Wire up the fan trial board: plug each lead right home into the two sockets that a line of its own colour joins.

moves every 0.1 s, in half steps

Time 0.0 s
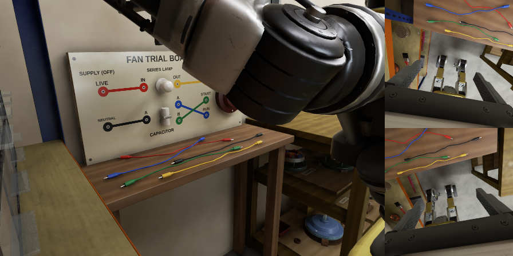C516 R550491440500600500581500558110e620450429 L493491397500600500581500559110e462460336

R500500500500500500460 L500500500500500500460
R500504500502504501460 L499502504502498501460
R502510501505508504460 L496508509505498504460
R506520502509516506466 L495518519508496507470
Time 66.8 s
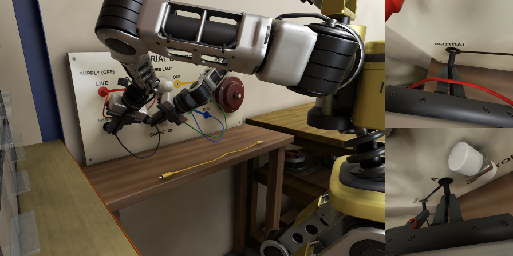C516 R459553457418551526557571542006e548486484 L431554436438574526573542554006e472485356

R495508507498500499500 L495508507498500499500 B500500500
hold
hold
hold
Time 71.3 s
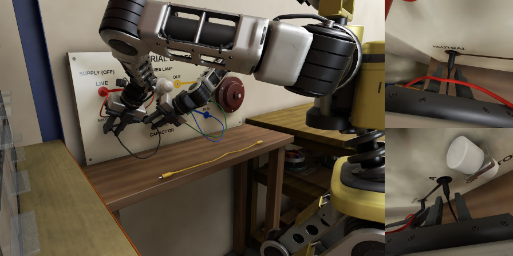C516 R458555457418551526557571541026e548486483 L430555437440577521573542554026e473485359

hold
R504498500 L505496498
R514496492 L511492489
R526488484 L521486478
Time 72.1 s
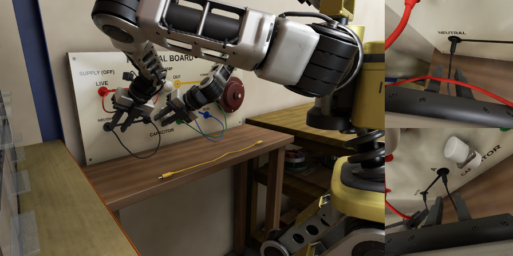C516 R468551451420552528560570540026e549482484 L438550430439577520572542556026e473480352

R538496491503520488500 L515492482502480494500
R555494492504526484500e489474472 L523490475502474494500
R569494493503528482500e491474473 L528490468505470493500
R575496495501528481500 L533492466506466491500
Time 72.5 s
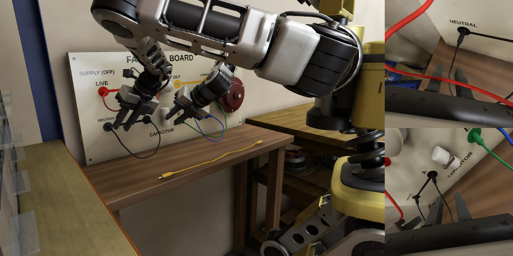C516 R481549449433560543574561529026e548478479 L443548424440580510561537570026e474478351

R579500501500528483500 L535494466506464491500
R579500507500530483500 L537496467506464491500
R577502511498530482500 L537500465507464492500
R577504513497530481500 L537502467507464494500
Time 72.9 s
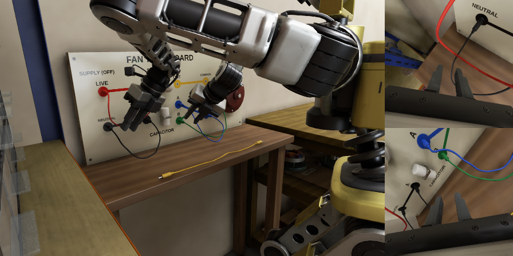C516 R498549450452568555585551512026e548476478 L451547417444583499542530586026e474477350

R578508516496530483500 L537504467507464494500
R577508517496530483500 L538506470507466494500
R576510519494530483500 L538506470509466495500e501494496
R576512521491530484500 L540510470509464495500
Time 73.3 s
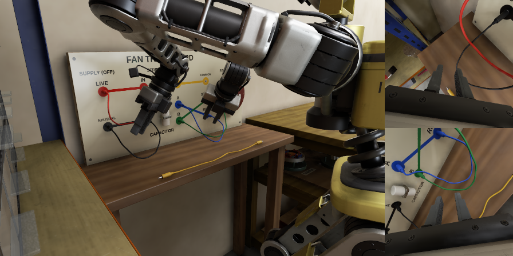C516 R514551454473575560591540490026e550476481 L459548410449585490520523595026e474477349

R573514522491530484500 L541512471509464495500
R572516524491530484500 L540516475509464495500
R572516524491530486500 L539518479510464497500
R574518525489530485500e531508536 L539524483510466497500
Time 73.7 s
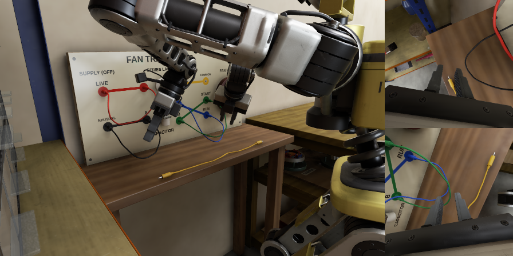C516 R530554459495581558590529468026e554478488 L468552405455587483494516599026e474478349

R572522524488530487500 L538530491510466497500
R570524525487532489500 L533534498509466499500
R569528527485532488500 L528540507509464499500
R567532526485530488500 L520544514511464500500
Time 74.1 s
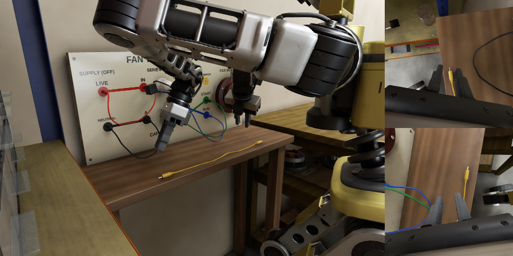C516 R545560465515586548582516445026e563482496 L474559405461589478469510595026e473482353

R565536526485530490500 L512544518511466500500
R561536524484532492500 L507544516510466502500
R553536523484532492500 L506540513510466502500
R542532519486530492500 L503534510507468503500
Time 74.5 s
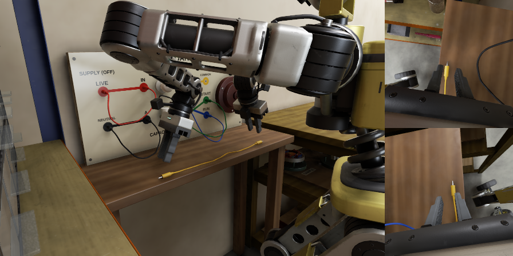C516 R557568469530590532568504427026e576488506 L476568408465591475446502584026e472488359

R525522512489522496500 L500522506506476502500
R514512508494514498500 L499514502504486501500
R506506502 L500506500504494501500
hold
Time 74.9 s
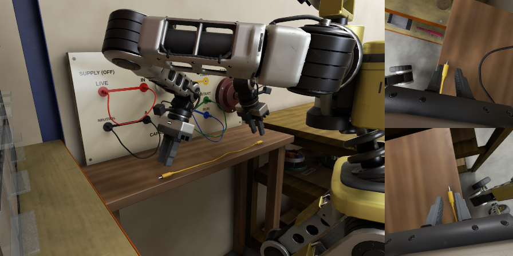C516 R560570471534590526561500421026e582491508 L476571408467591474438500579026e472491361

hold
R500514500498502499500 L503514499e502500507
R503532499497504501500 L506530496499502497500
R504540500499504502500 L508538497
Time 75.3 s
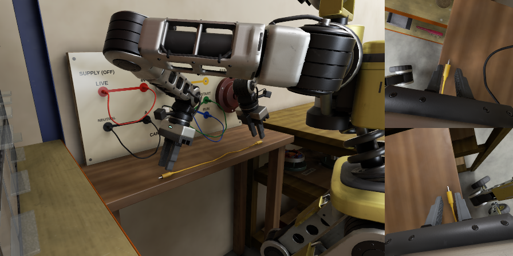C516 R561574471534591525560499420026e582493509 L477575408467591474439500579026e472492362

R502538501500504500500 L505536498498502499500
R500530500e490512498 L503528499
R500522500e489506496 L500520500
R500510500
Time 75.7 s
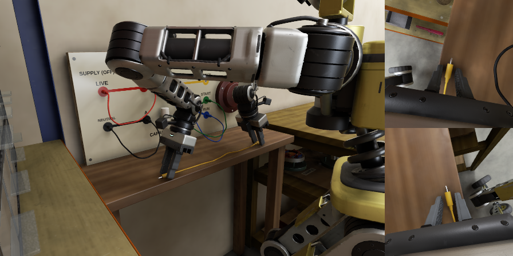C516 R561580471535591524559499419026e580496508 L477580408467591474439501579026e472495363

hold
hold
R500502500500500500474 L500502500500500500474
hold
hold
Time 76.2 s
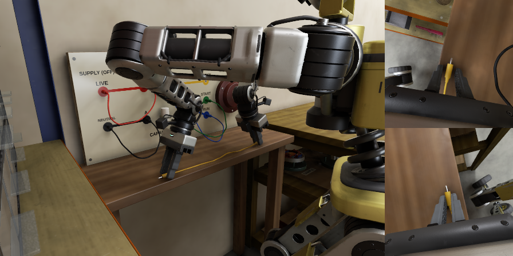C516 R560580471534591524559500419010e579496508 L477580408467591474439500579026e472495363

hold
hold
hold
hold
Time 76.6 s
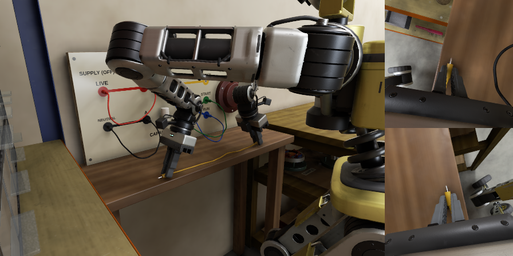C516 R561580471534591525559500419010e579496508 L477580408467591474439500579010e472495363

hold
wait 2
R501494498500496500500 L503494497501504498500
R501486498500492500500 L503484499501510498500
R495472502502484501500 L502466505500518500500
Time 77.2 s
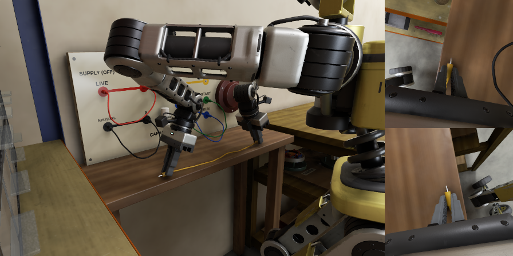C516 R561578471533591526562500421010e580495508 L477578408466591476443500582010e472494362

R491460505502476501500 L503452514500524500500
R486450509501468503500 L505442526500532500500
R482446514501464503500 L505440536500536500500
R478446517502464501500 L505442547500538500500
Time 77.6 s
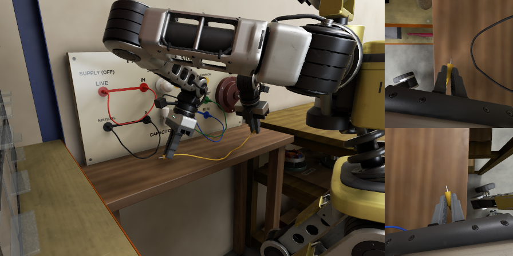C516 R557568473524591534579502438010e581489508 L478566414461591485464500593010e473487362

R476446518502464501500 L505446553500538500500
R473448519502462501500 L506450556500536500500
R472448521501462503500 L507452559500536500500
R472450521499464502500 L508456561500538500500
